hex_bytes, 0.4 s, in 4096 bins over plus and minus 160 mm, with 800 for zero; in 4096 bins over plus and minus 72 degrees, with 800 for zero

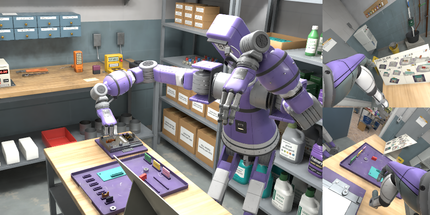R -207 725 1516, 0 100 0, 50 0 -87, 17, tips 17 23 106, 18 67 107, 6 44 73, -10 40 65. L 219 380 991, 0 100 0, 53 0 85, 96, tips 15 12 123, 21 -106 124, 4 -106 125, -13 -107 122. Base. Camera 834, 1 35 94, 100 -4 0

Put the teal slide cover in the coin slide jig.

800800800800800800DA780682A8098017F78068008008008007FE80F80080080080080080000080080080080080080080080080080080080067F51689D
